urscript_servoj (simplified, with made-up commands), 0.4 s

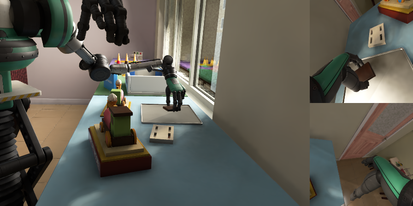R joints 112 17 -85 95 -107 91 -102, 484 52 1194, 0 0 -100, 100 0 0, 96, tips 15 -12 123, 21 106 124, 4 106 125, -13 107 122, -28 104 102. L joints -13 45 58 68 73 -92 -78, 244 668 879, -1 0 -100, -90 43 0, 50, tips 15 -13 124, 24 -78 125, 7 -78 126, -10 -40 60, -21 -40 54. Torso joints 315. Base. Camera 849 -245 1198, -59 76 -27, 78 62 5
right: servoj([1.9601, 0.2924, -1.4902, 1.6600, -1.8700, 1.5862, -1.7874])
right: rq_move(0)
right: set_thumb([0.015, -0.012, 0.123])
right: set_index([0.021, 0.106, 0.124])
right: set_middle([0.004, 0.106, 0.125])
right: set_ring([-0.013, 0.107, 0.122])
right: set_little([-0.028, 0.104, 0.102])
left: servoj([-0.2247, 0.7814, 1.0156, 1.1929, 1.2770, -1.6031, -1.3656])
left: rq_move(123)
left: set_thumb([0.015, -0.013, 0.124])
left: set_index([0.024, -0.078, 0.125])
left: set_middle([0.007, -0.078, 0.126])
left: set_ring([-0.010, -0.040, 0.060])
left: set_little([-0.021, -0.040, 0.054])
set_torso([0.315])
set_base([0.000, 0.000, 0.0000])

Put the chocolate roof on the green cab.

left: servoj([-0.3550, 0.6352, 1.2524, 1.5935, 1.2180, -1.6576, -0.9710])
left: rq_move(162)
left: set_thumb([0.015, -0.019, 0.124])
left: set_index([0.023, -0.074, 0.124])
left: set_middle([0.007, -0.074, 0.125])
left: set_ring([-0.010, -0.040, 0.058])
left: set_little([-0.021, -0.041, 0.052])
set_base([0.000, 0.000, -0.0001])
